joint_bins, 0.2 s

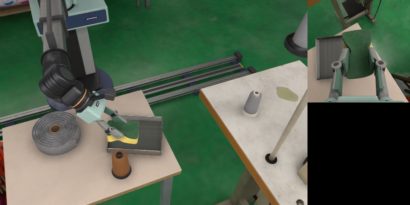R joints 6 97 154 180 38 -80 112, 907 53 221, 32 58 -75, 87 -48 0, 37. Torso joints 508. Camera 1440 -46 941, -61 24 -75, 36 93 0

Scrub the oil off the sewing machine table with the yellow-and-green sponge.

116 130 122 122 125 135 140 94 128
